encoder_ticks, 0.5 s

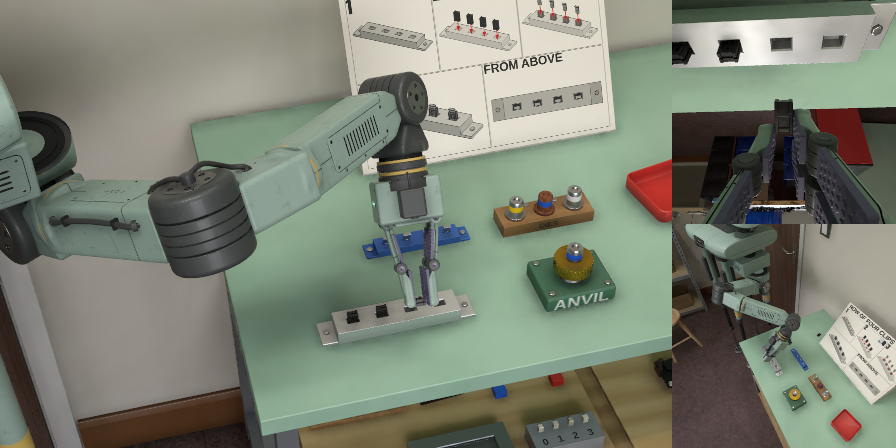R joints 74 116 -95 109 -91 106 -42, 625 -289 88, -18 -58 -79, 95 -30 0, 13. Torso joints 569. Base. Camera 86 -1140 1121, 33 66 -67, 88 -47 -3
2890,3371,971,3287,1011,3258,1569,13,569,0,0,2048

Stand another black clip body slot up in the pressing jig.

2867,3348,904,3324,944,3238,1601,11,569,0,0,2048
